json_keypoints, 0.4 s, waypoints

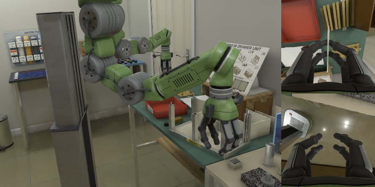R 407 -451 235, 0 0 -100, 54 -84 0, 29, tips 18 -23 147, 18 23 147, -18 23 147, -18 -23 146. L 399 619 203, 0 0 -100, -11 99 0, 0, tips 19 6 146, 18 -7 146, -18 -7 145, -18 6 146. Base. Camera 175 -1113 621, 2 95 -30, 100 -4 -6
{"right": {"points": [406.6, -450.9, 355.4, 393.6, -430.5, 235.3, 420.3, -472.1, 235.5], "thumb": [18.4, -22.7, 146.9], "index": [18.4, 22.7, 147.2], "middle": [-18.4, 22.7, 146.7], "ring": [-18.4, -23.1, 146.3]}, "left": {"points": [399.3, 619.4, 322.7, 398.3, 629.1, 202.7, 400.5, 609.2, 202.7], "thumb": [18.7, 6.1, 145.6], "index": [18.4, -6.5, 146.3], "middle": [-18.4, -6.6, 145.4], "ring": [-18.4, 6.2, 145.5]}, "base": [0.0, 0.0, 0.000]}

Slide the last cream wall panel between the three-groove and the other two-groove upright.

{"right": {"points": [406.2, -451.3, 355.4, 393.1, -430.6, 235.3, 420.0, -472.6, 235.5], "thumb": [18.4, -22.5, 146.9], "index": [18.4, 22.8, 147.1], "middle": [-18.4, 22.8, 146.6], "ring": [-18.4, -22.7, 146.3]}, "left": {"points": [505.8, 520.6, 348.5, 509.2, 527.7, 228.4, 506.5, 507.9, 228.8], "thumb": [18.6, -26.4, 122.6], "index": [18.4, 39.5, 107.0], "middle": [-18.4, 36.4, 110.4], "ring": [-18.4, -36.7, 109.4]}, "base": [0.0, -0.1, 0.000]}
